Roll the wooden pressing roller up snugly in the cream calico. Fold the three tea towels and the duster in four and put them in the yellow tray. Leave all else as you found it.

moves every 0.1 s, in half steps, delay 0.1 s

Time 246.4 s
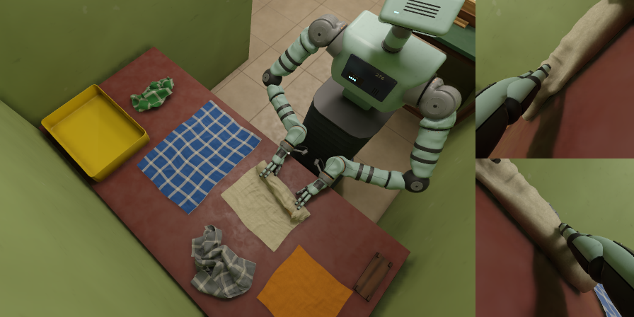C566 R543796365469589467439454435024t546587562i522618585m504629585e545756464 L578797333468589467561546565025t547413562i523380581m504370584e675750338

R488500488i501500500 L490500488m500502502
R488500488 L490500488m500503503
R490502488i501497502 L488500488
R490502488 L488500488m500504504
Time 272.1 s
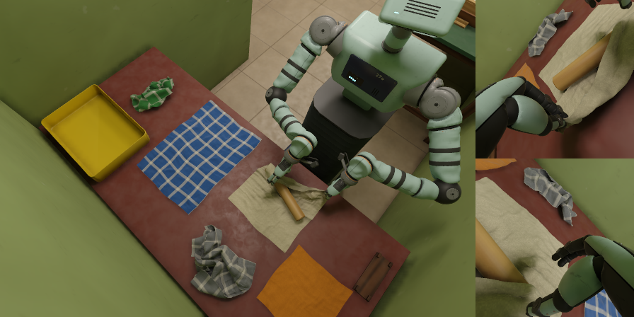C566 R547769347501600501420501440066t513500605i518579605m504578605e546744431 L597772332499600500573500568000t512463604i518460605m503464605e685731323

L518514519500496500500
L518514519500496500500
L517516517500496500500
L517516517500496500500
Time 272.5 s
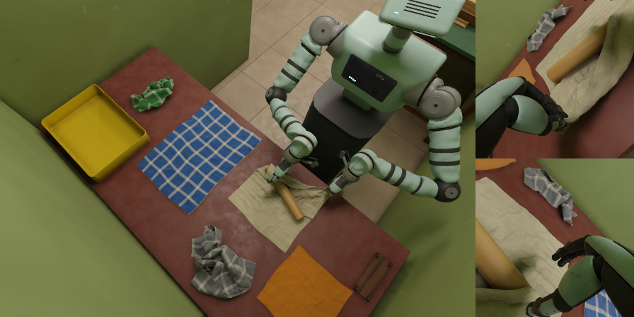C566 R547769347501600501420501440066t513500605i518579605m504578605e546744431 L600776335499600500571501570000t512463604i518460605m503464605e687733325

L517518517500496498500
L515518518
L513514514500498500500
L510510510
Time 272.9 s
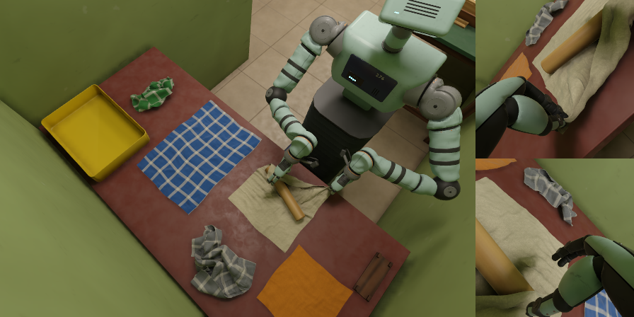C566 R547769347501600501420501440066t513500605i518579605m504578605e546744431 L604780338500600500569500572000t512463604i518460605m503464605e690736327

L505506507500498500500
hold
hold
L500496502
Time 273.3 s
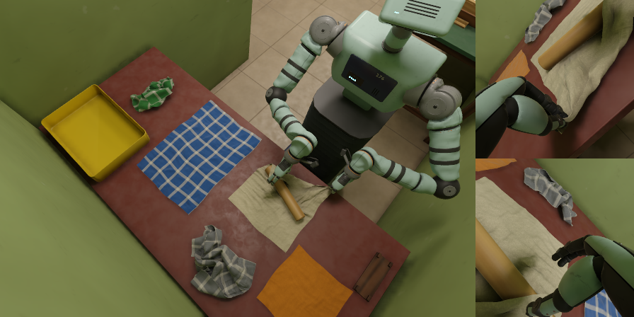C566 R547769347501600501420501440066t513500605i518579605m504578605e546744431 L605782340500600500569500573000t512463604i518460605m503464605e691737328

hold
hold
hold
hold
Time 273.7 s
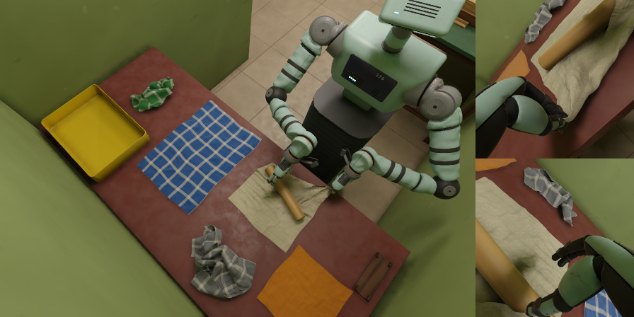C566 R547769347501600501420501440066t513500605i518579605m504578605e546744431 L605782340500600500569500573000t512463604i518460605m503464605e691737328

hold
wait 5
R507500495498504500500
R514504485498508500500
R521510478500512500500e519494470
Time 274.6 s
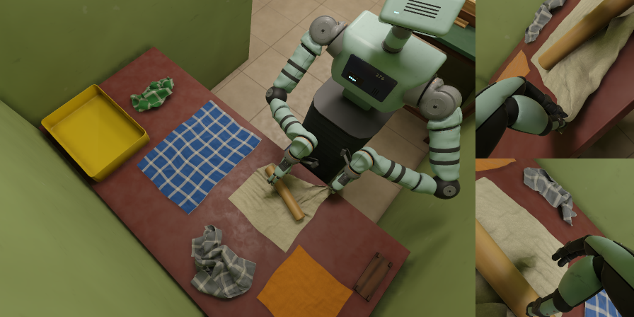C566 R548769346501600500419501441066t513500605i518579605m504578605e547744430 L605782340500600500569500573000t512463604i518460605m503464605e691737328

R524514474500514502500e525492467
R522518476498514502500e527494471
R521524480498512500500
R514530485
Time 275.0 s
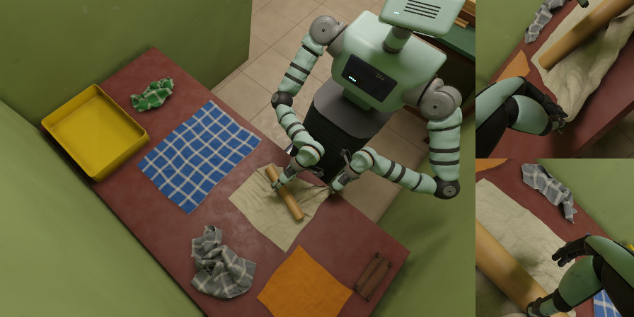C566 R552773341500600500414500449066t513500605i518579605m504578605e552743424 L605782339500600500569500573000t512463604i518460605m503464605e691737328

R507534493
R506538497
R504538499
R502532502
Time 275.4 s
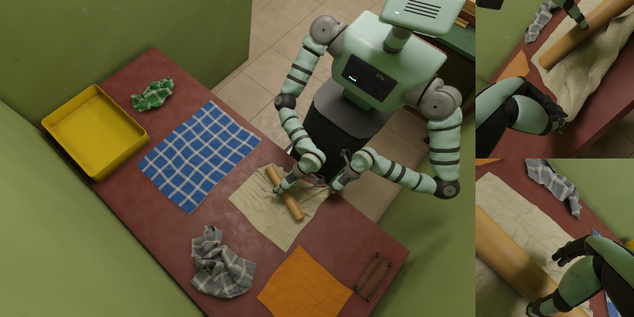C566 R555781338500600500412500452066t513500605i518579605m504578605e555743422 L605782340500600500569500573000t512463604i518460605m503464605e691737328

R500522502
R498510502
hold
hold
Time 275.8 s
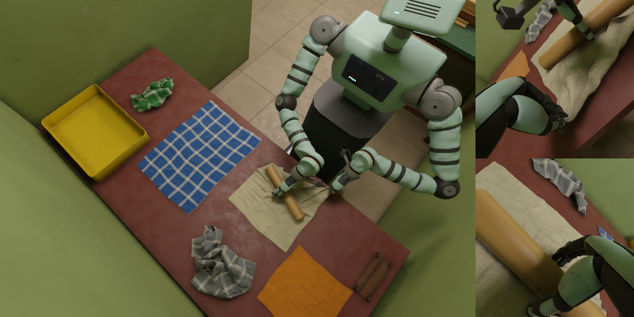C566 R555787338500600500413500452066t513500605i518579605m504578605e556744422 L605782340500600500569500573000t512463604i518460605m503464605e691737328

hold
Rt500504500i500495500m500494500
Rt500510500i500489500m500489500
Rt500511500i500489500m500488500
Rt500510500i500489500m500488500
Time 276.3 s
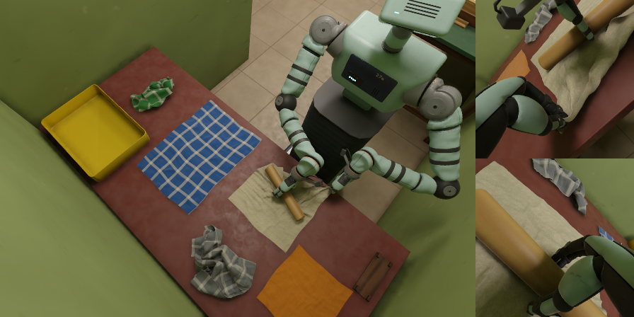C566 R555787338500600500413500452057t513504605i518574606m504573605e556744422 L605782340500600500569500573000t512463604i518460605m503464605e691737328

Rt500510500i500488500m500488500
Rt500510500i500488500m500499500
Rt500505499i500497499m500499499
Rt501521496i500489497m500494498
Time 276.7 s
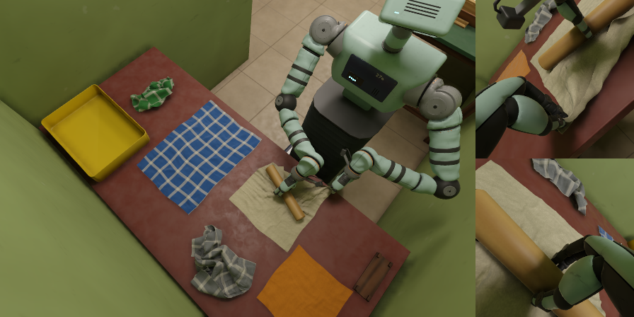C566 R555787338500600500413500452040t513511605i518563606m504563606e555744422 L605782340500600500569500573000t512463604i518460605m503464605e691737328

Rt502533489i499480493m500488496
Rt503536488i499477493m500487496
Rt503538486i499474491m500484495
hold
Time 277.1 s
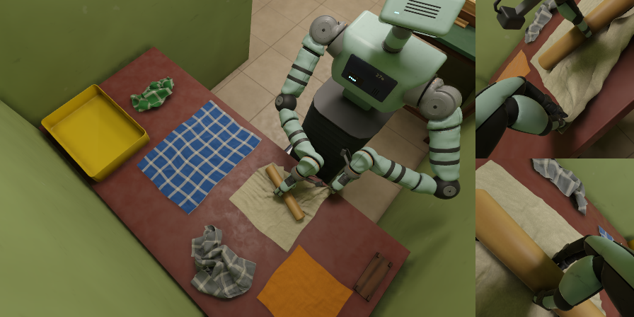C566 R555787338500600500413500452037t513513605i517563605m503563605e556744422 L605782340500600500569500573000t512463604i518460605m503464605e691737328

hold
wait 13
R501490504
R501482504 L501496504
R500474502 L503496504
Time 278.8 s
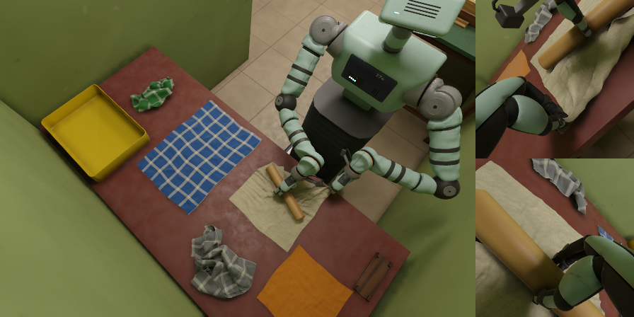C566 R555786338500600500413500452037t513513605i517563605m503563605e555744422 L605782340500600500569500573000t512463604i518460605m503464605e691737328

R500470502500498500500e491492495 L505498503
R500468502500496500500e489490496 L505498505
R501470504500494500500 L507496507
R505476507500490500500 L511496506
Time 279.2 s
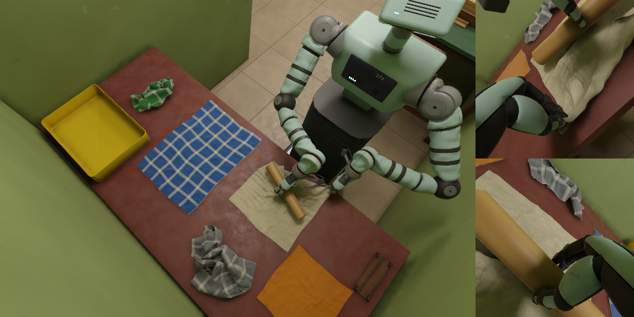C566 R555781338500600500414500450037t513513605i517563605m503563605e554743422 L606782340500600500569500573000t512463604i518460605m503464605e692737328

R508484509500486500500 L514498508
R510490508500484500500 L512498508e506494497
R510492510500484500500 L511498506
R510492510500486500500 L511498506
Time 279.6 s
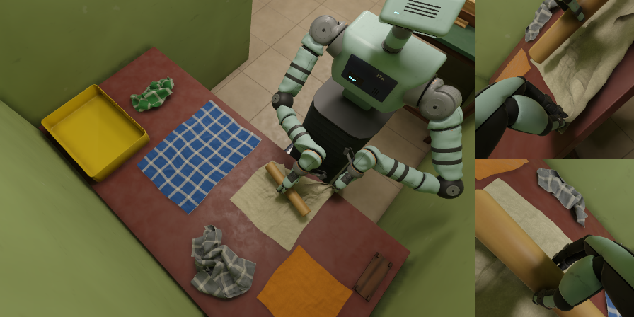C566 R557778339500600500419500441037t513513605i517563605m503563605e552743424 L609782341500600500569500573000t512463604i518460605m503464605e694736329

R508494511500486500500 L512500508
R510494512500484498500 L512500508
R510494512500484498500 L511498506
R506496509500488500500 L509498507
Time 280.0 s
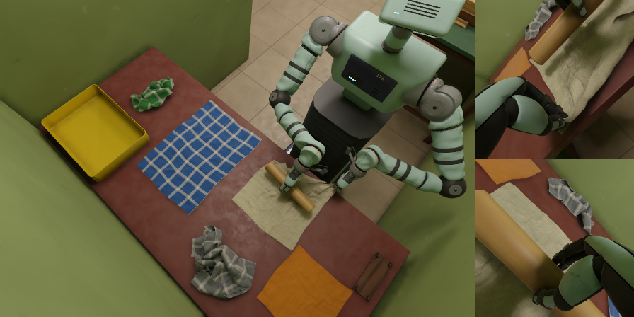C566 R559778341500600500427500432037t513513605i517563605m503563605e549744427 L611783342500600500569500573000t512463604i518460605m503464605e696736329

R505496507500492500500 L507498505
R503496506500494500500
hold
hold
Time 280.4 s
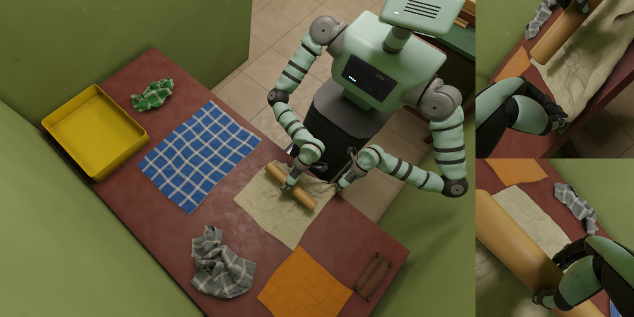C566 R560778342500600500431500427037t513513605i517563605m503563605e548744428 L612783342500600500569500573000t512463604i518460605m503464605e697736329

R505498503500498500500
R507500505498496498500
R509504507498494498500 L501496504
R511508506498492498500
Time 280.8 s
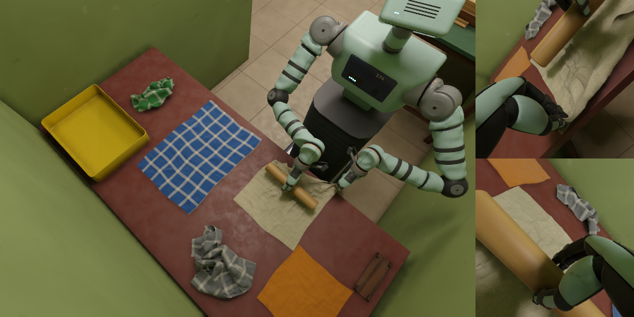C566 R561779342501600499433500426037t513513605i517563605m503563605e548744429 L612783342500600500569500573000t512463604i518460605m503464605e697736329

R511510504498492498500e492496503
R509510505500494498500t502537487i500474492
R505510505
R503512506
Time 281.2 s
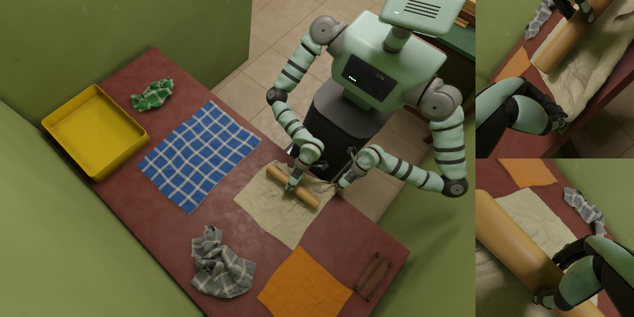C566 R563782343502600499437500423037t512513605i518563605m503563605e547744430 L612783343500600500569500573000t512463604i518460605m503464605e697736329

R501512504
R501512504
R501510504
R500508502
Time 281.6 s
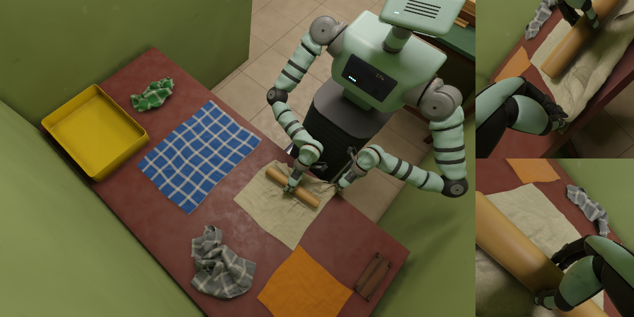C566 R563786343502600499437500422037t511513605i519562605m503563605e547745431 L612783343500600500569500573000t512463604i518460605m503464605e697736329

hold
hold
Rt505538486
hold
R501498504t503529492i498481495m501488497
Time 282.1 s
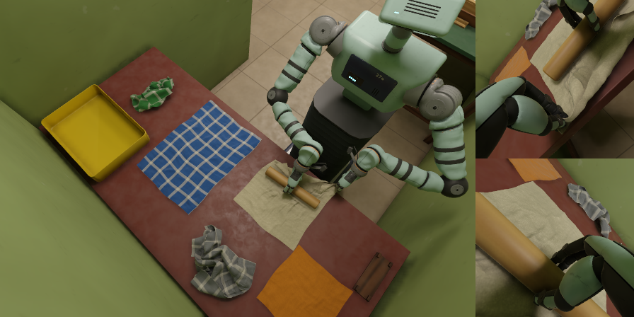C566 R563787343502600499437500423037t512513605i519562605m503563605e547745431 L612783343500600500569500573000t512463604i518460605m503464605e697736329

Rt501510499i499493499m500496499
Rt500499500i501500500m500501500
R498496502t500499500i501501500
Rt500499500i501502500m500502500
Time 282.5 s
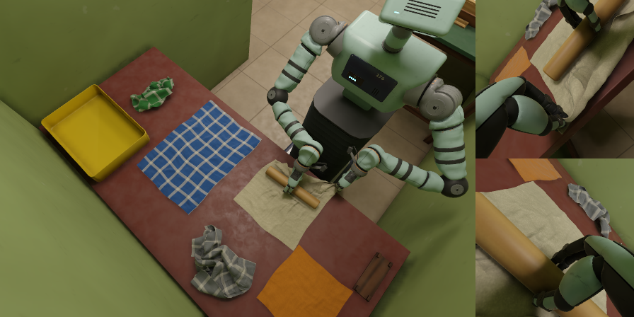C566 R563787343502600499437500422041t512511605i519564606m503564605e547746431 L613783343500600500569500573000t512463604i518460605m503464605e697736329

Rt500499500i500502500m500503500
Rt500495499i500505500m500506500
Rt500491499i499510500m500510500
Rt501492500i499510500m500510500
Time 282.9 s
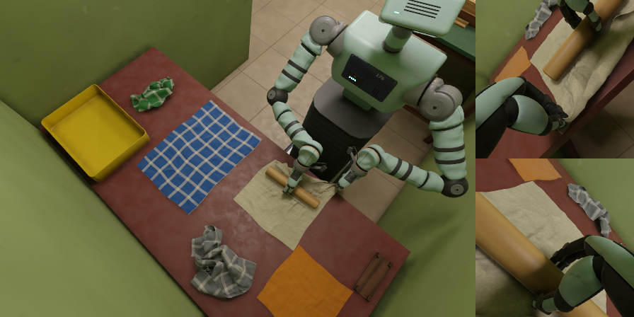C566 R563787343502600499437500423052t512506604i519569606m503570605e547745431 L612783343500600500569500573000t512463604i518460605m503464605e697736329

Rt501496500m500505500
hold
Rt500501500
Rt500501500
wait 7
R500496502
R500486502500498502500
